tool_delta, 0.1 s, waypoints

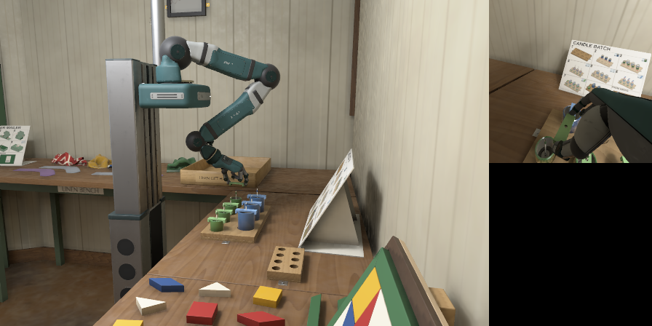R -30 323 1426, 17 85 49, 95 0 -33, 37, tips 15 12 124, 15 82 125, 6 45 63. Base. Camera 456, 0 17 99, 100 0 0

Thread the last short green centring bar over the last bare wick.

R500488525505500494486t500511499i501489499 B501500500
